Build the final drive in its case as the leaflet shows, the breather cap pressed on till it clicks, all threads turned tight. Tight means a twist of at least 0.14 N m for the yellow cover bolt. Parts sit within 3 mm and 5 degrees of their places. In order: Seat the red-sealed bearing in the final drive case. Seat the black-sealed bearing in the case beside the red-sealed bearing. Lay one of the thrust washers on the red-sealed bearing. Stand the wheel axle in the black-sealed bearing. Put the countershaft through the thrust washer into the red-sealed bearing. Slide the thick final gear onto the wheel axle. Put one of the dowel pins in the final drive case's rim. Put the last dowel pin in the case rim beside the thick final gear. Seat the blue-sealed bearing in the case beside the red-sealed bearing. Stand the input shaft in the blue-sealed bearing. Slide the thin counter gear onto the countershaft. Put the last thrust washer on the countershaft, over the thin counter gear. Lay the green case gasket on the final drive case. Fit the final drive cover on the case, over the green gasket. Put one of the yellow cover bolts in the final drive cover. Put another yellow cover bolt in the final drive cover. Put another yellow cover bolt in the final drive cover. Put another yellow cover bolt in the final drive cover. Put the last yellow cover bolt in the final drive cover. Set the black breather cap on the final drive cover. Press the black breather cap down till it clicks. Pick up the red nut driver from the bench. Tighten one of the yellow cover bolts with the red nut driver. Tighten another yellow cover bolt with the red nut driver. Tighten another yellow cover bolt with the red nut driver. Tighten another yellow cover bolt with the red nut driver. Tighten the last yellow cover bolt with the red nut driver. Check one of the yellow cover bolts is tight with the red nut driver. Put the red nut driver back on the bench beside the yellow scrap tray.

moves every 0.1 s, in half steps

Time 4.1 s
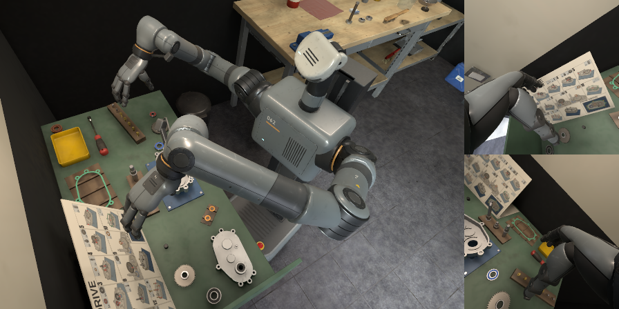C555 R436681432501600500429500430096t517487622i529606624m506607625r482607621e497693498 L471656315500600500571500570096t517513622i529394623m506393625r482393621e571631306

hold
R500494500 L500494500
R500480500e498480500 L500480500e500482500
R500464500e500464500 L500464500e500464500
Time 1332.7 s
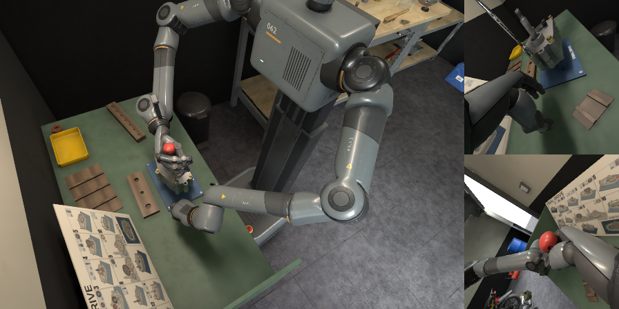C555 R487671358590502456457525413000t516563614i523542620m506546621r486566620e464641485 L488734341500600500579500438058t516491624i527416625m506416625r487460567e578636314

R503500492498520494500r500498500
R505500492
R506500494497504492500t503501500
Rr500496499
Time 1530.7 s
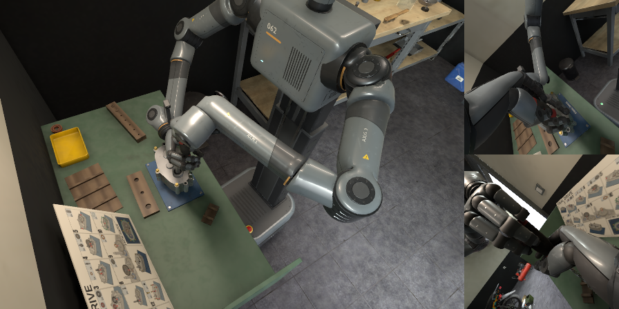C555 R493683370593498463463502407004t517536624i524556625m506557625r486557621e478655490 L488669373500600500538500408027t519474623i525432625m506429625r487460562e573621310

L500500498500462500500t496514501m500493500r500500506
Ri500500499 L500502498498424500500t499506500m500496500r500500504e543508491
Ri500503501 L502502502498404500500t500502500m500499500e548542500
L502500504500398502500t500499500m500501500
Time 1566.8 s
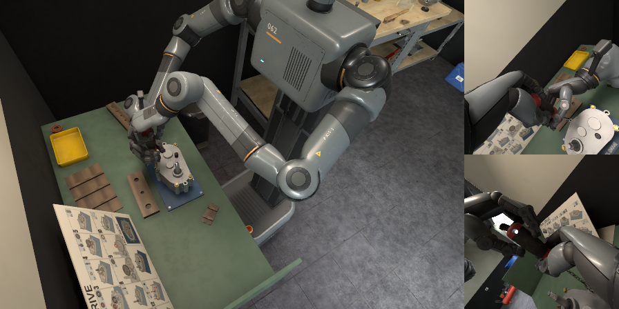C555 R463683373584500445445501416004t517536624i524557624m506557625r486557621e476653491 L459669376500600500598500522028t517474624i525432625m506427625r487460567e554638327

L500500500500576500500t501493498i500502499m500505498r500499498
L502500496500598500500t501489497i500505499m500507498r500500497
L502500496502606500500t501489497i500506498
L500498496502606500500m500506499r500500497
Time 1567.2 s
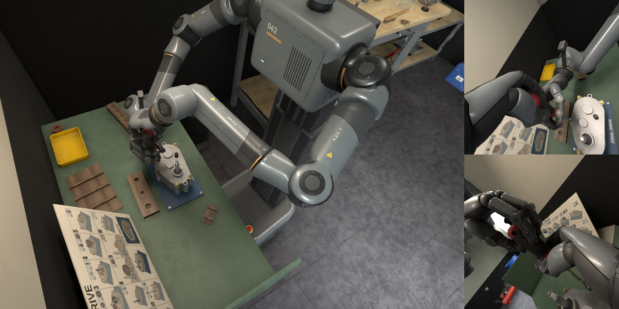C555 R463683373584501445445500416004t517537624i524557624m506557625r486557621e476653491 L459669377501600500590499457019t518468622i525435624m506430624r487460564e557632321

L498500498502602500500t500493498i500503499m500506499r500500497
L496500502502602500500t500498499i500500501m500503499r500500499
L498502502502606500500t500504501i500496501m500500499r500500502
L500500502502580500500t499506501i501494501m500498500r500500503
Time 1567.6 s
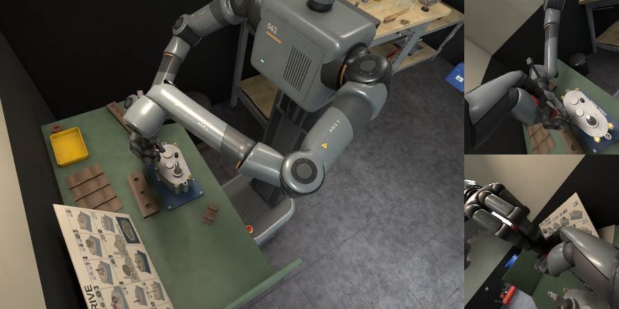C555 R463683373584500445445501416004t517537624i524557624m506557625r486557621e476653491 L459669376500600500534500406019t518468622i525436624m506429624r487460563e548626325

L502500500502538498500t499506501i501494500m500497500
L502502498500482498500t499507501i501493501m500496501
L502500498498428500500m500497500r500500501
L504500498498400500500t500505500m500499500r500500501e561520458
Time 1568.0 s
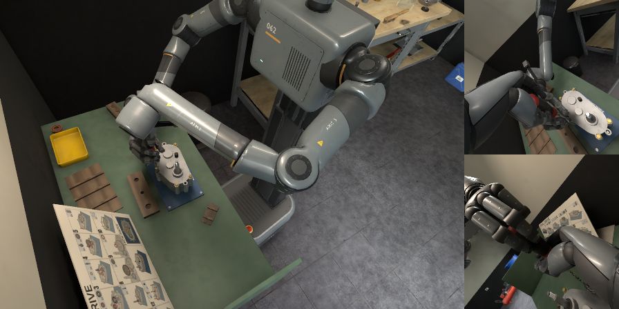C555 R463683373584500445445501416004t517537624i524557624m506557625r486557621e476653491 L458669376501600500542499409032t517476623i526428625m506426624r487460565e549626324

L504500502502394500500t500504500r500500501e554542478
L502500504502394502500r500500501e540554497
L498500504500392502500i500499500r500500501
L496498504498390500500
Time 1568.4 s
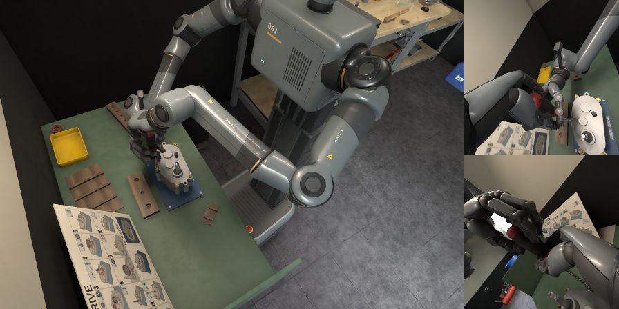C555 R463683373584500445445500416004t517537624i524557624m506557625r486557621e476653491 L459669376501600501595499467036t517479623i526427625m506426624r487460566e558635323

L498500504498390500500t500501501
L500498502498414502500
L500498500498458502500
hold
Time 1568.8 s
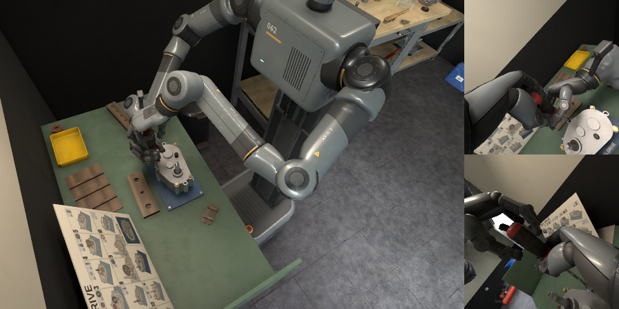C555 R463683373584500445445500416004t517537624i524557624m506557625r486557621e476653491 L459669377501600501597499526038t517480624i526426625m506426624r487460566e554640329

hold
hold
hold
L496498502500464500500t500502500i500498500m500499501
